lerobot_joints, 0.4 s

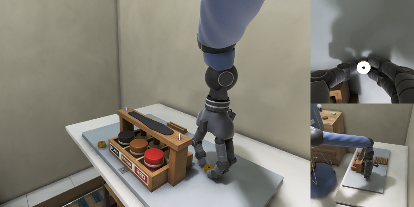R joints 108 38 -124 91 -66 13 -122, 842 -317 44, 1 0 -100, -12 -99 0, 22, tips 0 -23 176, 15 22 178, -15 23 178. Torso joints 535. Base. Camera 445 -565 376, 58 75 -31, 80 -60 3
{"j1.pos": 107.6, "j2.pos": 38.2, "j3.pos": -124.3, "j4.pos": 90.7, "j5.pos": -66.4, "j6.pos": 13.0, "j7.pos": -122.0, "grip.pos": 15, "thumb_x.pos": 0.0, "thumb_y.pos": -22.5, "thumb_z.pos": 176.1, "index_x.pos": 15.2, "index_y.pos": 21.7, "index_z.pos": 178.0, "middle_x.pos": -15.2, "middle_y.pos": 23.1, "middle_z.pos": 177.9, "t1.pos": 534.9, "forward.pos": 0.0, "left.pos": 0.0, "turn_left.pos": 0.0}

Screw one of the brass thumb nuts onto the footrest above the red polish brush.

{"j1.pos": 109.5, "j2.pos": 38.5, "j3.pos": -123.6, "j4.pos": 91.3, "j5.pos": -68.1, "j6.pos": 14.2, "j7.pos": -122.1, "grip.pos": 3, "thumb_x.pos": 0.0, "thumb_y.pos": -11.5, "thumb_z.pos": 172.3, "index_x.pos": 15.2, "index_y.pos": 12.2, "index_z.pos": 174.6, "middle_x.pos": -15.2, "middle_y.pos": 14.1, "middle_z.pos": 174.8, "t1.pos": 534.9, "forward.pos": 0.0, "left.pos": 0.0, "turn_left.pos": 0.0}
